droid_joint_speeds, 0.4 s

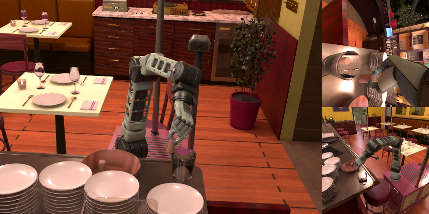R joints -31 11 -5 70 -26 57 -13, 874 148 145, 32 -48 -82, 83 55 0, 10, tips 12 23 104, 13 53 105, 5 38 53, -8 35 48, -18 34 43. Camera 1967 169 727, -92 -6 -40, -8 100 5

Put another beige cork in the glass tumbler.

[-0.10, 0.03, 0.03, -0.02, -0.11, 0.06, 0.15, 1.00, 0.000, 0.000, 0.000, 0.000, 0.000, 0.000, 0.000, 0.000, 0.000, 0.000, 0.000, 0.000, 0.000, 0.000, 0.000]
